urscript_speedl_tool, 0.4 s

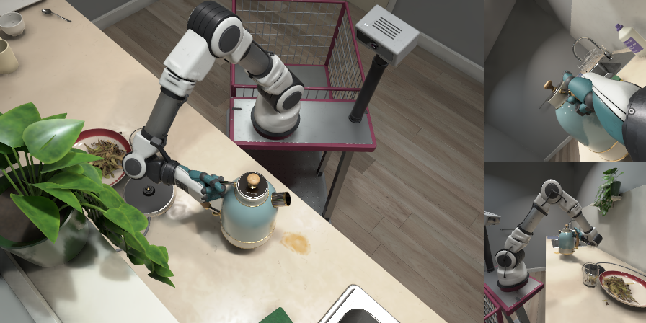R 17 864 508, 95 1 30, 30 -8 -95, 0, tips 54 100 78, 23 46 76, 6 35 57, -12 45 64. Camera 1099, 4 84 54, 100 -5 0

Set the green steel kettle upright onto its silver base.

speedl(in_tool([0.018, -0.131, -0.136, -0.49, -0.03, 0.01]), a=5)
rq_move(255)
set_thumb([0.000, 0.000, 0.000])
set_index([0.000, 0.000, 0.000])
set_middle([0.000, 0.000, 0.000])
set_ring([0.000, 0.000, 0.000])
